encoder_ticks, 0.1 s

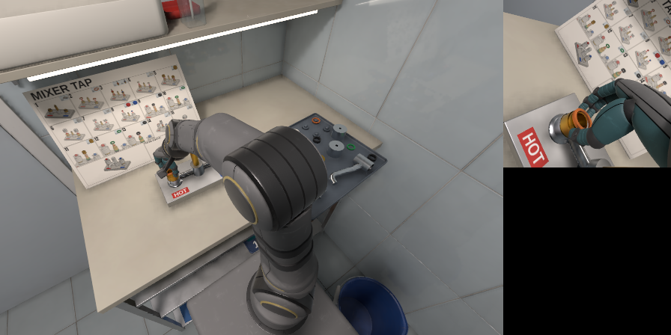R joints -36 5 -33 119 29 23 -38, 486 74 76, 0 0 -100, 95 33 0, 25, tips 13 19 104, 20 57 105, 5 56 105. Torso joints 464. Base. Head -34 50. Camera 3 115 592, 53 -36 -76, -56 -83 0
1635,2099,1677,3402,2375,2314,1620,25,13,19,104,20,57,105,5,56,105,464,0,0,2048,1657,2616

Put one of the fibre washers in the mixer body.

1633,2093,1678,3410,2369,2311,1625,10,14,25,103,19,55,104,5,55,104,464,0,0,2048,1655,2616
